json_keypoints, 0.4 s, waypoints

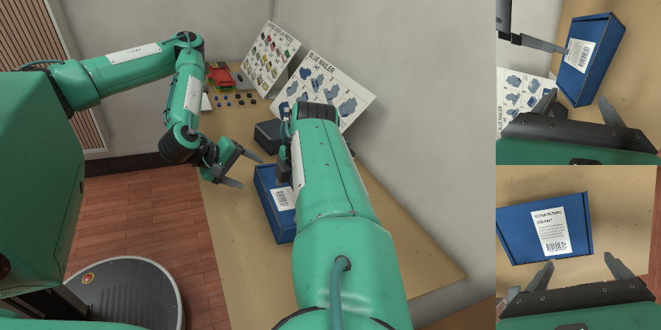R 597 -68 143, 1 0 -100, -2 -100 0, 100. L 538 59 117, 81 -2 -59, -58 -12 -80, 81. Base. Camera 365 -372 573, 27 68 -68, 95 -29 8
{"right": {"points": [595.4, -68.7, 263.2, 598.1, -8.4, 143.4, 596.3, -128.4, 143.0]}, "left": {"points": [440.6, 61.0, 187.5, 508.4, 52.7, 76.7, 567.2, 65.3, 157.7]}, "base": [0.0, 0.0, 0.000]}

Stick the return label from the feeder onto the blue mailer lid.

{"right": {"points": [566.4, -156.0, 302.0, 568.6, -95.6, 182.3, 566.8, -215.5, 181.8]}, "left": {"points": [477.3, 138.9, 272.2, 500.9, 123.0, 141.1, 594.8, 153.4, 209.1]}, "base": [0.0, 0.1, 0.001]}
